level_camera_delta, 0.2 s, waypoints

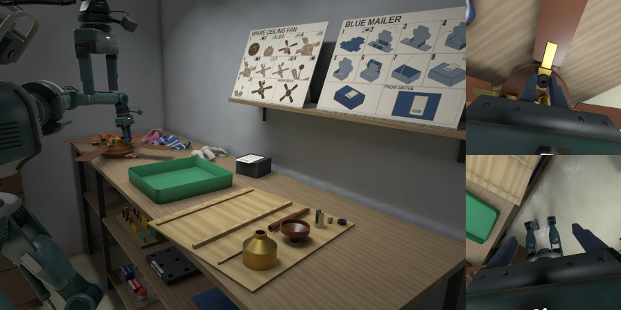R -297 54 770, 0 100 0, -8 0 -100, 110. L -539 382 1685, 12 99 -2, -15 0 -99, 25. Base. Camera 477, 0 26 96, 100 -1 0

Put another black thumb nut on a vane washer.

R500500500 L500502500500500500515 B500500500
